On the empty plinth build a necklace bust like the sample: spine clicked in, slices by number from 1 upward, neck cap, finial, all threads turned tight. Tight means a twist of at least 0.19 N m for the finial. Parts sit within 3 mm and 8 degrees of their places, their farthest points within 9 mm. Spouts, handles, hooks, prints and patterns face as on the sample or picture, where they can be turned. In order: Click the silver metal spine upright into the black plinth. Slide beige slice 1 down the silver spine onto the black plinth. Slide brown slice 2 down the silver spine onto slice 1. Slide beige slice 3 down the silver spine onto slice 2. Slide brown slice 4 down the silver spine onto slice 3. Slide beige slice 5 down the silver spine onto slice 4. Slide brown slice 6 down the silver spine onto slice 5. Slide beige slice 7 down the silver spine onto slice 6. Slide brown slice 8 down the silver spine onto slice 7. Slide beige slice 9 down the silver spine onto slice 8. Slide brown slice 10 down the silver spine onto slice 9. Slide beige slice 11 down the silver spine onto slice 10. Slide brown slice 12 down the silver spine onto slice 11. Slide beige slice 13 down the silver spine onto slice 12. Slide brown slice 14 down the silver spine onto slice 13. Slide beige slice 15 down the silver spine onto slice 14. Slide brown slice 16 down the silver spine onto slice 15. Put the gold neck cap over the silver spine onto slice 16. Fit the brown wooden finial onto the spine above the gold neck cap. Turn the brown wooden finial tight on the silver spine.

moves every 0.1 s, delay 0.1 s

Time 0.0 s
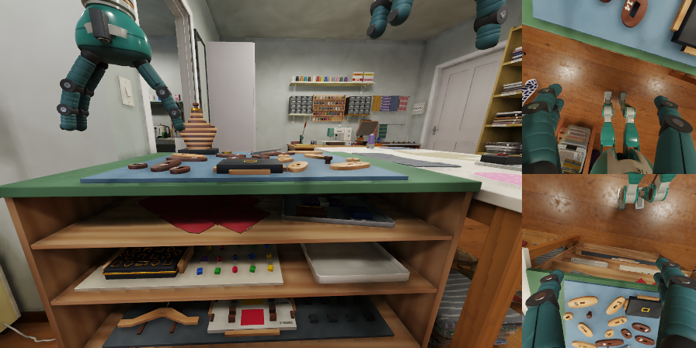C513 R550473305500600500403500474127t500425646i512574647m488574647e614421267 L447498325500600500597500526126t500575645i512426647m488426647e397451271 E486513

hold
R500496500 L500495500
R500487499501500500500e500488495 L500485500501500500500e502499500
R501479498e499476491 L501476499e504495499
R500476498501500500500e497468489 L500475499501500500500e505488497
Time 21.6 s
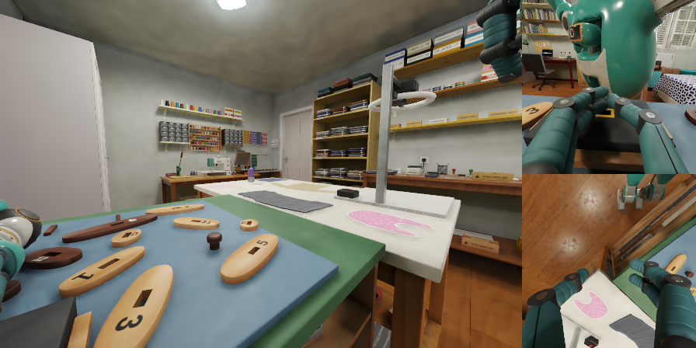C505 R568479290500600500400500499058t500462646i512537647m488537646e617423234 L441530271566501425425500434000t500505645i512492646m488492647e379476269 E500505

Lt500486493i500510495m500510495
Lt500475484i500518490m500519490
Lt500472480i500522487m500523487
Lt500480486i500516491m500517491
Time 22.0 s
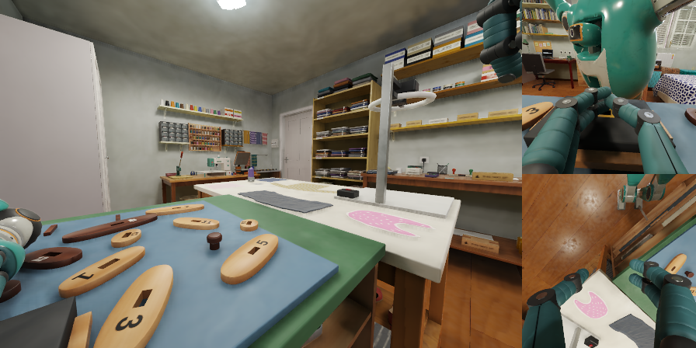C505 R568479290500600500400500499058t500462646i512537647m488537647e617423234 L441530271566501425425501434000t500501644i512496645m488496645e379476269 E500505

Lt500488492i500510495m500510495
Lt500495497i500504498m500504498
Lt500501500i500499501m500499500 E503504
Lt500505501i500496501m500496501 E513522
Li500497501 E530552
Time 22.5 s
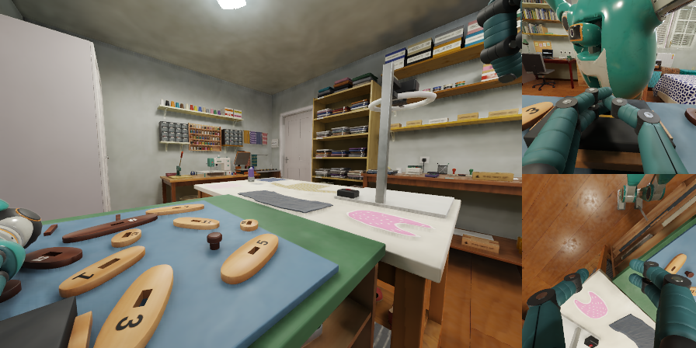C505 R568479289500600500400500499058t500462646i512537647m488537647e617423233 L442530271566501425425501434000t500500643i512496645m488496645e380476269 E500505

E550586
Lm500498501 E566615
E575631
E575632
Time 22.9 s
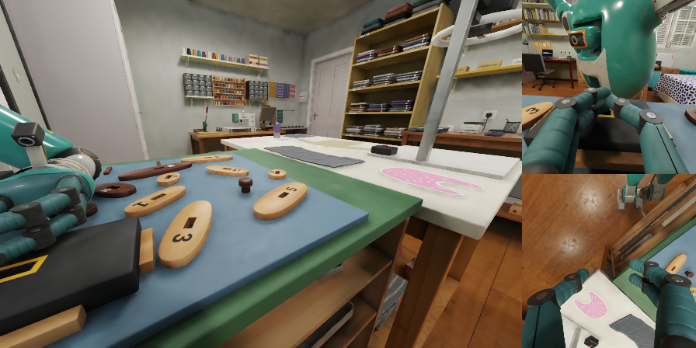C522 R578472276500600500401500516058t500462646i512537647m488537646e616416213 L450524280552501415415501448000t500502643i512495645m488495645e388469289 E510522

E567618
E551590
E531554
hold
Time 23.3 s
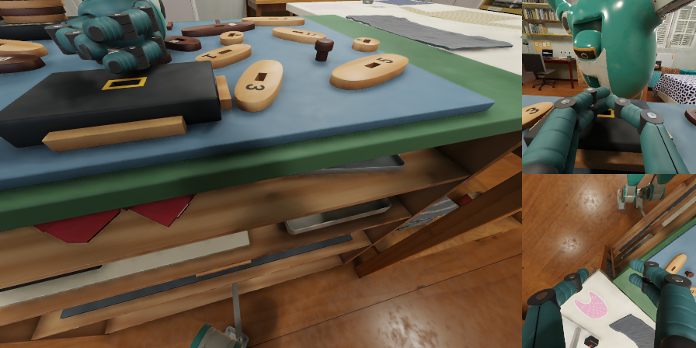C552 R589461256500600500410500544058t500462646i512537647m488537647e607405183 L468512296525501403403501475000t500503643i512493646m488494646e411458323 E527552

hold
hold
Lt500500501i500501500
Lm500501500
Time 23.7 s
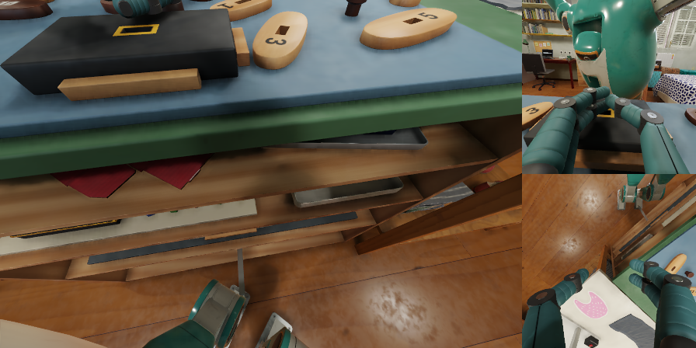C557 R590459252500600500413500549058t500462646i512537647m488537646e605404179 L471511299520501402402501480000t500503644i512493646m488494646e416456328 E530557

hold
L500497500
L500485500t500507501i500494500m500494500
L500473501503501500500t500519502i500485501m500484501
L499470504512506502500t500525502i500480501m500479501
L499475507521511503500i500484500m500483500
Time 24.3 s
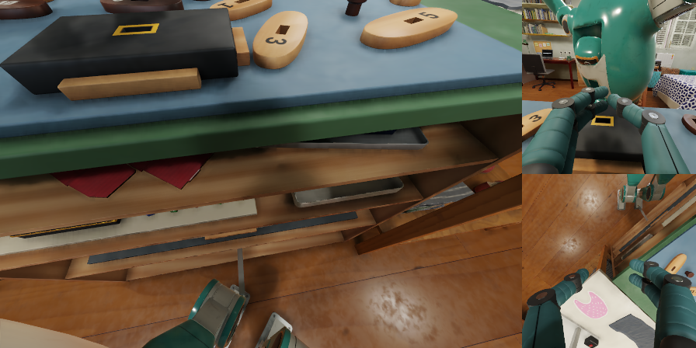C557 R590459252500600500413500549058t500462646i512537647m488537646e605404179 L471505299520503402402501480005t500510645i512488646m488489647e414452327 E530557

L500485509528514503500t500510500i500490500
L500495509532516501500
L499498509533517499500
L498499509533517498500
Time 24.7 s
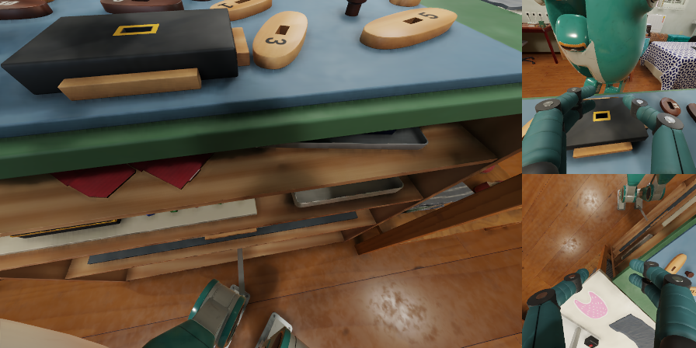C557 R590459252500600500413500549058t500462646i512537647m488537646e605404179 L470499303501540408400501500039t500529646i512473647m488472647e413439325 E530557

L498499509533516496500
L498500508533516493500
L498500508532516491500
L497500507530516490500e482487485
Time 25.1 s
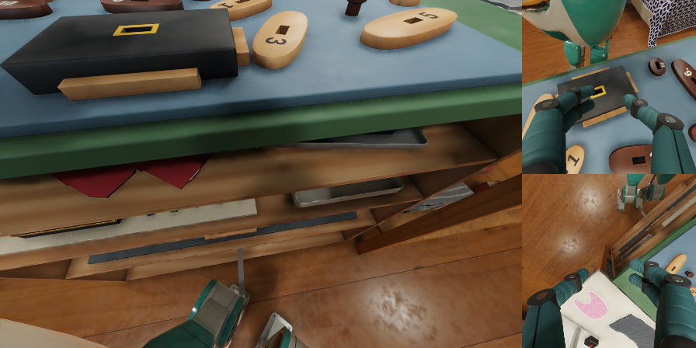C557 R590459252500600500413500549058t500462646i512537647m488537647e605404179 L469499308485579441403500524040t500529646i512472647m488472647e410431321 E530557

L497500506526514490500e482491485
L497501505521512491500e481496486
L498501504516509492500
L499501503511506494500
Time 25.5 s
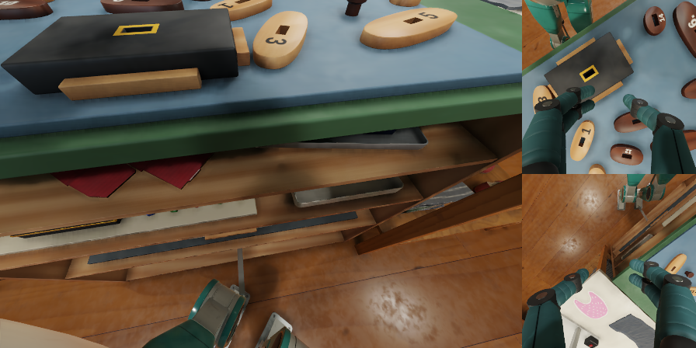C557 R590459252500600500413500549058t500462646i512537647m488537647e605404179 L468500311489597479410500544040t500529646i512472647m488472647e402427315 E530557

L499500502507504496500
L499500502505503497500
L499500502505503497500
L499501501505503497500
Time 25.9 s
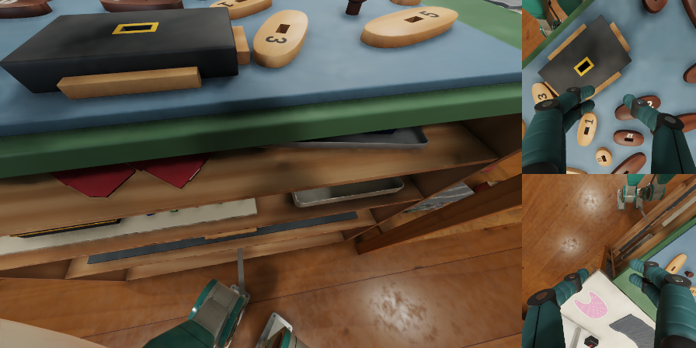C557 R590459252500600500413500549058t500462646i512537647m488537647e605404179 L468500313495600492414500551040t500529646i512472647m488472647e398427312 E530557

L499501501504503497500
L499500501504502497500
hold
L500500500
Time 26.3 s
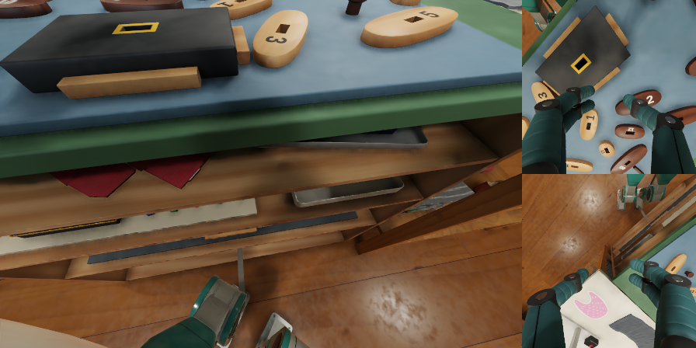C557 R590459252500600500413500549058t500462646i512537647m488537646e605404179 L468500314500600499416500554040t500529646i512472647m488472647e395428309 E530557

hold
hold
hold
B499497504
B497493509
